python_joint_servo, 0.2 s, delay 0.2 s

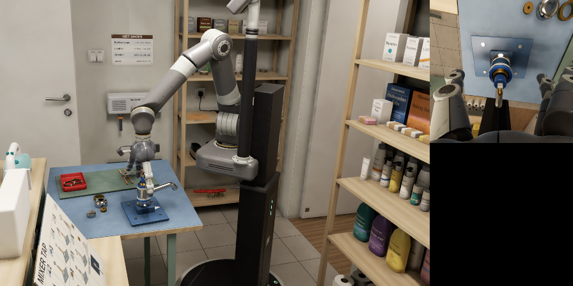R joints -90 20 -32 120 2 51 77, 267 398 139, 0 0 -100, 75 -67 0, 152, tips 0 -92 176, 30 124 158, 0 90 178, -30 125 157. Torso joints 773. Base. Camera -563 1661 834, 37 -87 -33, -91 -40 5
arm.servo_j([-1.574, 0.344, -0.550, 2.093, 0.027, 0.898, 1.350])
arm.gripper.move(0.152)
arm.move_thumb(0.000, -0.092, 0.176)
arm.move_index(0.030, 0.124, 0.158)
arm.move_middle(0.000, 0.090, 0.178)
arm.move_ring(-0.030, 0.125, 0.157)
torso.move(0.773)
base.move(0.000, 0.000, 0.000)

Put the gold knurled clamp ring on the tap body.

arm.servo_j([-1.607, 0.228, -0.578, 2.024, -0.141, 1.097, 1.361])
arm.move_thumb(0.000, -0.088, 0.175)
arm.move_index(0.030, 0.125, 0.157)
arm.move_middle(0.000, 0.086, 0.178)
arm.move_ring(-0.030, 0.124, 0.157)
